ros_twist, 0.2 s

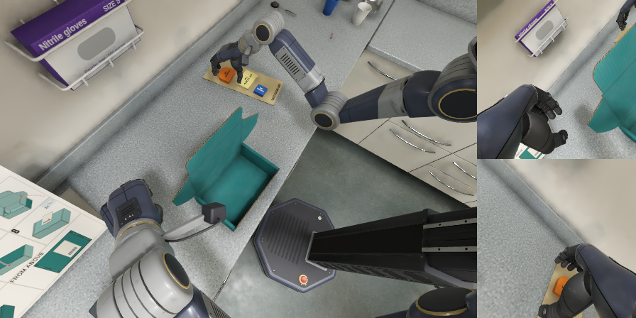R 625 -301 110, -1 0 -100, 100 0 -1, 78, tips 15 1 124, 21 93 126, 4 93 125, -13 94 122, -28 95 107. L 561 211 253, 15 -9 -98, -85 49 -17, 27, tips 15 -26 124, 21 -68 125, 4 -68 125, -13 -69 122, -27 -71 109. Base. Camera 387 232 694, 11 -39 -91, -91 -40 6

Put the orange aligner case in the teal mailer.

right_twist: {linear: {x: 0.096, y: -0.162, z: -0.031}, angular: {x: 0.00, y: 0.00, z: 0.00}}
right_gripper: {position: 0.078}
right_thumb: {thumb_x: 0.000, thumb_y: 0.000, thumb_z: 0.000}
right_index: {index_x: 0.000, index_y: 0.000, index_z: 0.000}
right_middle: {middle_x: 0.000, middle_y: 0.000, middle_z: 0.000}
right_ring: {ring_x: 0.000, ring_y: 0.000, ring_z: 0.000}
right_little: {little_x: 0.000, little_y: 0.000, little_z: 0.000}
left_twist: {linear: {x: 0.000, y: 0.000, z: 0.000}, angular: {x: 0.00, y: 0.00, z: 0.00}}
left_gripper: {position: 0.027}
left_thumb: {thumb_x: 0.000, thumb_y: 0.000, thumb_z: 0.000}
left_index: {index_x: 0.000, index_y: 0.000, index_z: 0.000}
left_middle: {middle_x: 0.000, middle_y: 0.000, middle_z: 0.000}
left_ring: {ring_x: 0.000, ring_y: 0.000, ring_z: 0.000}
left_little: {little_x: 0.000, little_y: 0.000, little_z: 0.000}
cmd_vel: {linear: {x: 0.000, y: 0.000}, angular: {z: 0.00}}
